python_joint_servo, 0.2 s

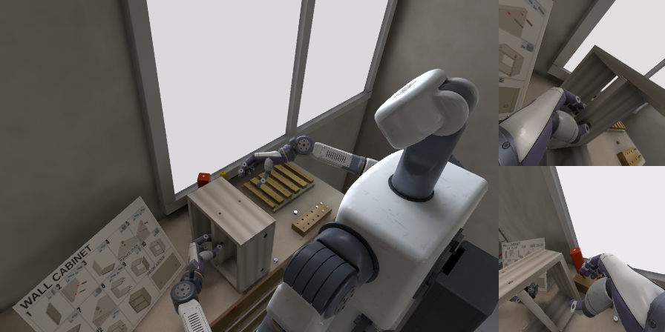R joints 26 38 -31 95 89 -45 11, 561 -100 223, -14 79 -60, 95 27 14, 58, tips 15 12 125, 21 85 126, 4 86 125, -12 86 122, -27 84 111. L joints 0 32 -21 89 124 -36 -17, 484 118 128, -2 -98 -18, -100 3 -3, 11, tips 16 -33 124, 25 -59 125, 7 -59 125, -10 -43 56, -22 -42 51. Torso joints 919. Base. Camera -71 545 1031, 54 -55 -64, -69 -73 4
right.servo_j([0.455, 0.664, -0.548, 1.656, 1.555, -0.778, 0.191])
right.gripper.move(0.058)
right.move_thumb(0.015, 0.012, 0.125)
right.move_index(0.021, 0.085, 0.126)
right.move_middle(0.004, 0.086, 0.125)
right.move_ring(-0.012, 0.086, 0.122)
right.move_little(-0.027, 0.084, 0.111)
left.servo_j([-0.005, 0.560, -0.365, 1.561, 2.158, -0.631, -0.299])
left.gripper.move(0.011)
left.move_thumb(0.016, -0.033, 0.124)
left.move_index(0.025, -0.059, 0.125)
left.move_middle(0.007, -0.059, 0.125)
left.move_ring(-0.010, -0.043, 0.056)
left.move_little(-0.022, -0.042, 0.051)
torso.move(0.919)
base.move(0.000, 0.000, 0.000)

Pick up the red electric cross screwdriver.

right.servo_j([0.604, 0.664, -0.614, 1.632, 1.444, -0.874, 0.221])
right.gripper.move(0.062)
right.move_thumb(0.015, 0.009, 0.124)
right.move_middle(0.004, 0.085, 0.125)
right.move_little(-0.028, 0.088, 0.109)
left.servo_j([-0.004, 0.557, -0.366, 1.547, 2.156, -0.635, -0.306])
left.gripper.move(0.000)
left.move_thumb(0.013, -0.053, 0.116)
left.move_index(0.022, -0.047, 0.121)
left.move_middle(0.006, -0.052, 0.121)
